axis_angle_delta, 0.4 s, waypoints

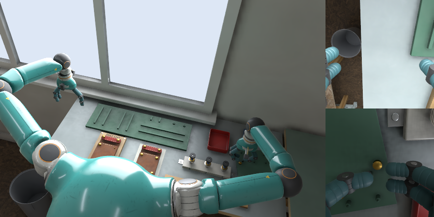R 483 -449 40, -1 0 -100, 0 100 0, 14, tips 0 -17 130, 12 15 130, -12 15 131. L 527 405 131, 0 1 -100, -1 -100 -1, 106, tips 0 62 145, 12 -61 147, -12 -61 147. Base. Camera -392 -209 1158, 69 12 -71, 23 -97 7

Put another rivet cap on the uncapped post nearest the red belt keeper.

right position: 0.0 0.0 -0.5; rotation: -0.81 -0.53 -0.24 0.1; gripper: 1.4; thumb: 0.0 -0.1 0.1; index: 0.0 0.0 0.0; middle: 0.0 0.0 0.0
left position: 0.0 0.0 0.0; gripper: 10.6; thumb: 0.0 0.0 0.0; index: 0.0 0.0 0.0; middle: 0.0 0.0 0.0
base: 0.0 0.0 0.0
